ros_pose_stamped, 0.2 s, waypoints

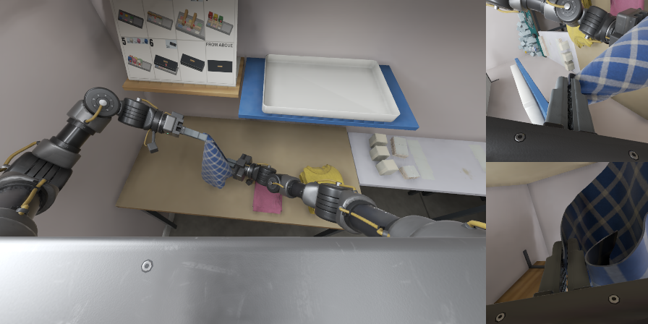R 544 90 892, 42 90 -10, -91 42 0, 4. L 496 134 1126, -8 -89 -44, 50 35 -79, 2. Base. Head 0 60. Camera 117 0 1620, 50 0 -87, 0 -100 0
right_pose: {position: {x: 0.5436, y: 0.0897, z: 0.8916}, orientation: {x: -0.401, y: 0.626, z: 0.360, w: 0.564}}
right_gripper: {position: 0.0040}
left_pose: {position: {x: 0.4964, y: 0.1336, z: 1.1259}, orientation: {x: 0.241, y: 0.814, z: -0.518, w: 0.105}}
left_gripper: {position: 0.0020}
base: {forward: 0.0000, left: 0.0000, turn_left: 0.000}
head: {pan: 0.001, tilt: 1.048}

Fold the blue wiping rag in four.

right_pose: {position: {x: 0.5438, y: 0.0900, z: 0.8917}, orientation: {x: -0.401, y: 0.626, z: 0.359, w: 0.564}}
right_gripper: {position: 0.0010}
left_pose: {position: {x: 0.4964, y: 0.1337, z: 1.1260}, orientation: {x: 0.241, y: 0.814, z: -0.518, w: 0.105}}
left_gripper: {position: 0.0049}
base: {forward: -0.0002, left: 0.0000, turn_left: 0.000}
